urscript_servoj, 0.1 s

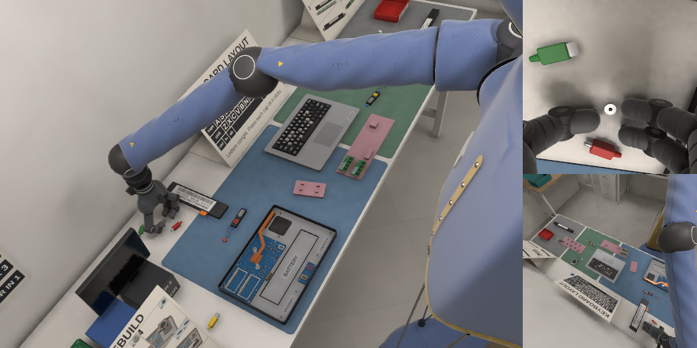R joints 83 0 -128 39 -61 25 -129, 977 -46 6, -5 -1 -100, -7 -100 1, 19, tips 0 -21 159, 15 20 160, -15 20 160. Torso joints 819. Base. Camera 207 581 1239, 33 -55 -77, -92 -35 -14
servoj([1.4480, -0.0064, -2.2424, 0.6740, -1.0582, 0.4437, -2.2495])
rq_move(224)
set_thumb([0.000, -0.021, 0.159])
set_index([0.015, 0.020, 0.160])
set_middle([-0.015, 0.020, 0.160])
set_torso([0.819])
set_base([0.000, 0.000, 0.0000])

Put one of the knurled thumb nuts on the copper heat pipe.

servoj([1.4438, -0.0062, -2.2434, 0.6719, -1.0538, 0.4402, -2.2490])
set_index([0.015, 0.019, 0.160])
set_middle([-0.015, 0.019, 0.160])
set_base([0.000, 0.000, 0.0002])
